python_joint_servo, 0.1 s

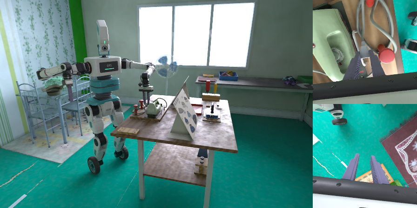R joints 117 101 -101 122 -85 106 -51, 294 -457 218, 1 1 -100, 96 -29 0, 34. L joints 84 32 -93 89 -97 81 -12, 514 145 93, 6 -1 -100, -93 -35 -5, 26. Torso joints 389. Base. Camera 1815 -1027 679, -67 67 -32, 71 71 0
right.servo_j([2.044, 1.756, -1.759, 2.127, -1.491, 1.841, -0.886])
right.gripper.move(0.034)
left.servo_j([1.474, 0.563, -1.627, 1.562, -1.697, 1.419, -0.201])
left.gripper.move(0.026)
torso.move(0.389)
base.move(0.000, 0.000, 0.000)

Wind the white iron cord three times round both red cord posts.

left.servo_j([1.470, 0.634, -1.629, 1.625, -1.694, 1.428, -0.174])
left.gripper.move(0.017)
